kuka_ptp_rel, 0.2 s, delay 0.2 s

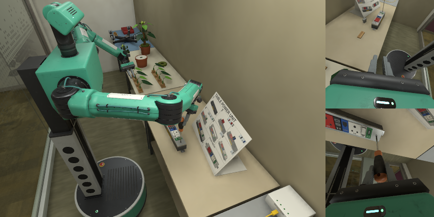R joints 90 22 -107 82 -77 101 21, 564 -147 219, -40 -32 -86, 63 -78 0, 32. L joints 63 110 -104 111 157 -53 63, 306 488 207, 29 -77 -56, -93 -36 1, 16. Torso joints 734. Base. Camera 362 -911 942, 10 78 -62, 99 -16 -4

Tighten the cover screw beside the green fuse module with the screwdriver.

R: PTP_REL {A1 -0.88, A2 0.45, A3 0.63, A4 -1.66, A5 2.20, A6 -0.62, A7 5.28}
R: GRIP(0.3)
L: PTP_REL {A1 0.00, A2 -0.10, A3 0.00, A4 -0.11, A5 0.02, A6 -0.03, A7 0.03}
